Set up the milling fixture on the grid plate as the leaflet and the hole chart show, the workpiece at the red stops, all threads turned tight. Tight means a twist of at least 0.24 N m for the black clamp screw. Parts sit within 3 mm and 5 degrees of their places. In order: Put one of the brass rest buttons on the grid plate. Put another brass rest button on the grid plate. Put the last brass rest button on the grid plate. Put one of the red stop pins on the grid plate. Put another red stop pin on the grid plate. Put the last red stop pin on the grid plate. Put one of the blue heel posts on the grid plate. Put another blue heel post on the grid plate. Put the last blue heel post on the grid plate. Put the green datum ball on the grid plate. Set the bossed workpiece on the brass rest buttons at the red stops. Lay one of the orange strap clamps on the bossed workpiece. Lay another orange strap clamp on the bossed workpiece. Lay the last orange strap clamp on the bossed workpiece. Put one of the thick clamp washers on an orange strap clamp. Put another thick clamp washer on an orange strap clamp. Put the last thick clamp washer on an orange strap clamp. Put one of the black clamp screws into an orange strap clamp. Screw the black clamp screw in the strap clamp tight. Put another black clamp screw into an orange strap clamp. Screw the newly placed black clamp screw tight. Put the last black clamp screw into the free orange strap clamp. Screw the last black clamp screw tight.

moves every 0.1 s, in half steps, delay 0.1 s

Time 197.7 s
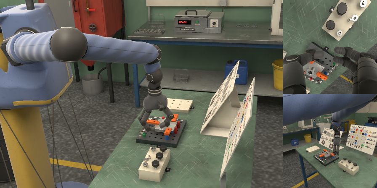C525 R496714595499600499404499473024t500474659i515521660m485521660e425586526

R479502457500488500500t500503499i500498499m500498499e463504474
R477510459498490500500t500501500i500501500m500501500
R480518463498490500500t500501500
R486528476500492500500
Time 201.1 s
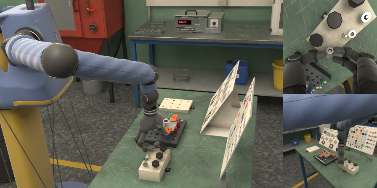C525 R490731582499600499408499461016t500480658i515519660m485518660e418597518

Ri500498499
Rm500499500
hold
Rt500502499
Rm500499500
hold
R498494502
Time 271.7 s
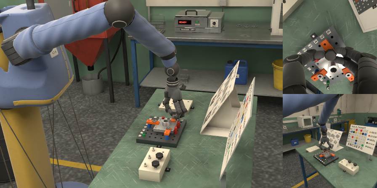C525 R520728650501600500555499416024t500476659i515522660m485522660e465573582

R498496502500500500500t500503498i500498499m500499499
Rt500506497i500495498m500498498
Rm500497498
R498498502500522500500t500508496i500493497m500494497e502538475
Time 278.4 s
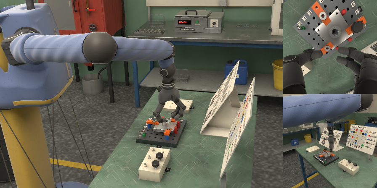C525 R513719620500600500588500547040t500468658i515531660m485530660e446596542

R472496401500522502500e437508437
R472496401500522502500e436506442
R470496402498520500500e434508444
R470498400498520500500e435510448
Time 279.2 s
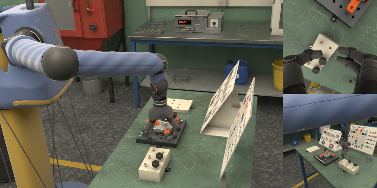C525 R500718573500600500599500516040t500468658i515531660m485530660e413600514

R482520440498510500500
R492526475498506500500
R495522497
R498508502
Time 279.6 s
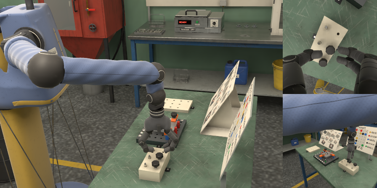C525 R497723563500600500600500510040t500468658i515531660m485530660e408602512

hold
hold
hold
hold
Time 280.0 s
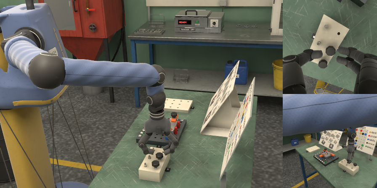C525 R497724562500600499600501509040t500468658i515531660m485530660e408603512

hold
hold
R498496502
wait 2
R498508502500502500500
R499518504502504498500
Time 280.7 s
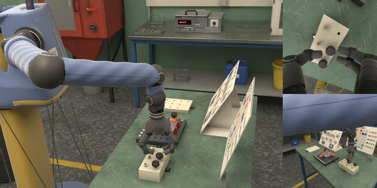C525 R497725562499600500600501509040t500468658i515531660m485530660e409603512

R499520504502504498500
R498516502t500504500i500496500m500496500
R500512502t500503500i500499500m500499500
R498510502t500503500i500497500m500498500
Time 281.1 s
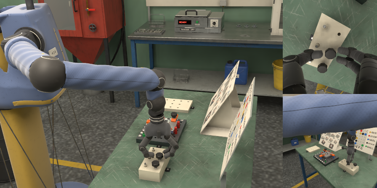C525 R497729563500600500600500507036t500470658i515529660m485529660e409605511

Rt500501500i500499500
Rt500502499i500498499m500498499
Rt500499500i500499500m500499500
Rt500501500i500498500m500498500
Rt500503501i500496501m500496501
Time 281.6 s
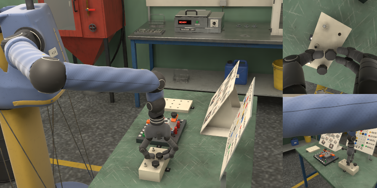C525 R497731563500600500600500507033t500472658i515527660m485527659e409606511

Rt500504501i500495501m500496501
Rt500504500i500495500m500495500
Rt500503500i500494500m500495500
Rt500498500i500499500m500498500
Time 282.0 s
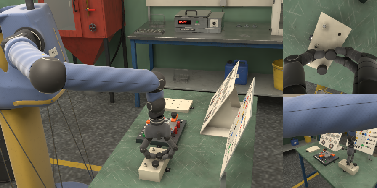C525 R497731563500600500600500507025t500475659i515522661m485522660e409606511

Rt500500499i500499499
Rt500502498i500498498m500499499
Rt500505498i500497498m500498498
hold
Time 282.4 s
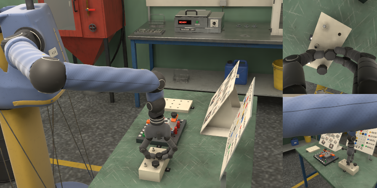C525 R497731563500600500600500507024t500475658i515521660m485521660e409606511

Rt500505499i500496499m500496499
hold
hold
Rt500504498
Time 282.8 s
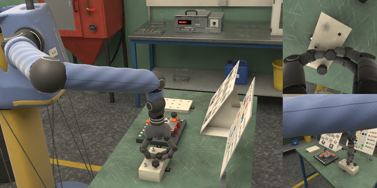C525 R497731563500600500600500507023t500476658i515521660m485521660e409606511

R498494502
R498484502
R498470502
R498454502e496480501
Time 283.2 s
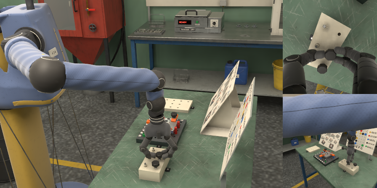C525 R497729563500600500600500507022t500476658i515521660m485521660e408606511

R498444502500498500500
R499434504500488500500
R497430507500474502500
R498436514498452500500e501468506
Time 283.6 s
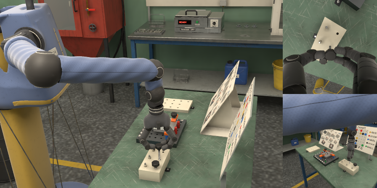C525 R497716563501600501599499514022t500476658i515521660m485521660e406601511

R498450523498434500500e508472509
R497462533498426502500e514476512
R497474541500424502500e518482513
R495484545500426500500e518486513
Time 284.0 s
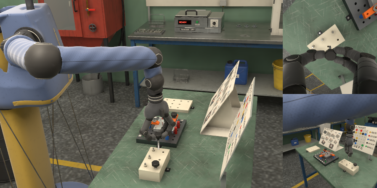C525 R497707568500600500581500559022t500476658i515521660m485521660e407594512

R495488545500426500500e521486515
R495494545500426500500e521490515
R495496543500426500500e521490515
R495498541500426500500
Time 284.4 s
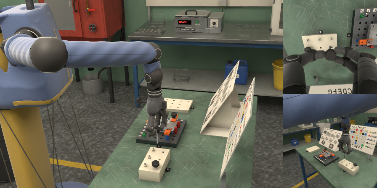C525 R496706578500600500529500596022t500476658i515521660m485521660e412589516

R495496541500426500500
R495496541500426500500
R497496541500426500500e521486517
R497496541500426500500e521482519
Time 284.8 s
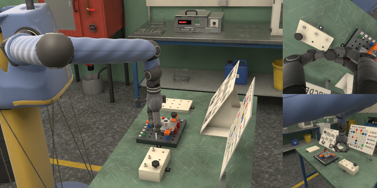C525 R495706586500600500480500598022t500476658i515521660m485521660e415588519

R497496541500426500500
R494498539500424500500
R494498537500424498500
R494496537500426498500e517488516
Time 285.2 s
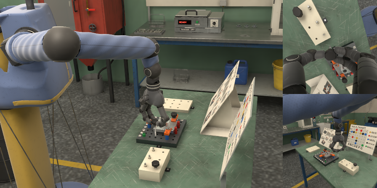C525 R495706594500600500430500571022t500476658i515521660m485521660e420584523

R494496539500426500500e519484519
R496496539500426500500e519488519
R496496539500426500500e519490519
R496496539502426500500e517488518
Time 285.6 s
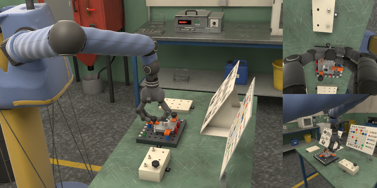C525 R494706603500600500401500515022t500476658i515521660m485521660e426580528

R496496539502426500500
R494496537500426500500
R494496539500424500500
R496496539500426498500m500495498e520488523
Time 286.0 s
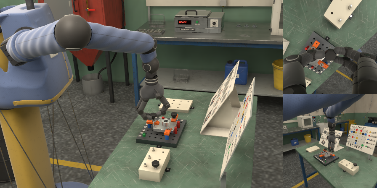C525 R493706610499600500406500466022t500476658i515521660m485521660e429578532

R496498539500426498500e521484527
R495496541500424500500
R494496539500426500500
R496496539502426500500
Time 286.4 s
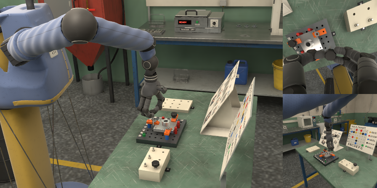C525 R493706618500600500439500421022t500476658i515521660m485521660e434574538

R497498541502426500500e518486525
R495498543500426500500
R495496543500426500500
R495496545500426500500
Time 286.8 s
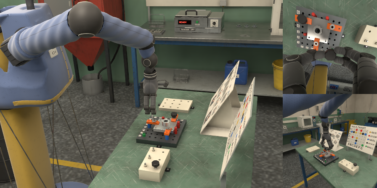C525 R492706627499600500491500400022t500476658i515521660m485521660e439570545

R495496545500426500500e524484537
R494498548500424500500e525482541
R494498548500426500500
R494502552500426500500
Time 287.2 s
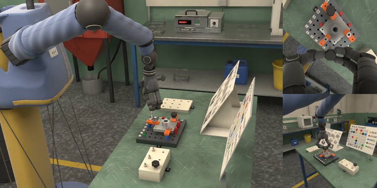C525 R491706636499600500547500412022t500476658i515521660m485521660e444566553

R494508550500428500500
R496518535500444500500
R497522521502462500500e515506520
R498514511502480500500e508506509
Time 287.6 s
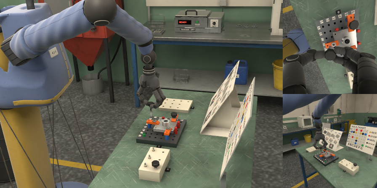C525 R491709645499600499582501443022t500476658i515521660m485521660e450565562

Re504506501
hold
hold
hold
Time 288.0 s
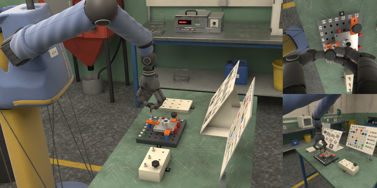C525 R491710645499600500585501447022t500476658i515521660m485521660e451565563

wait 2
R500498500
R502500498498500498500
R503502495
R506502497
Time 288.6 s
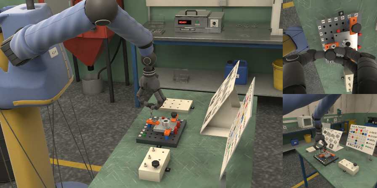C525 R491711645499600499585500447022t500476658i515521660m485521660e451565563

R507502495
R505502495
R505502495500500498500
R506500497
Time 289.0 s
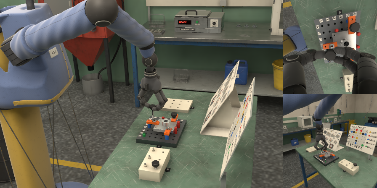C525 R493712643499600499585500447022t500476658i515521660m485521660e451566563

R506502497498500498500
R504504497
R500508500
R498508502
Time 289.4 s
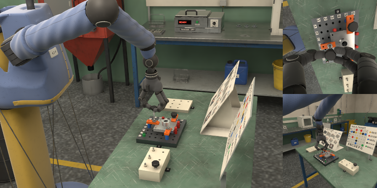C525 R494713642500600498585499447022t500476658i515521660m485521660e451567563

R498508502
R498508502
R498508502
R498508502
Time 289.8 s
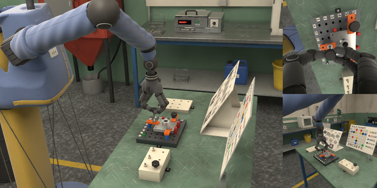C525 R494716642500600498585499447022t500476658i515521660m485521660e452568563

R498508502
R498508502
R498508502
R498508502
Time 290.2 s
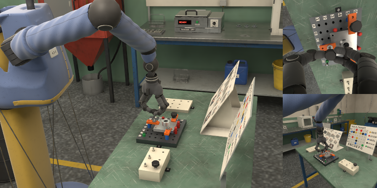C525 R494718642500600498585499447022t500476658i515521660m485521660e453570563

R498508502
R498508502
R498508502
R498508502
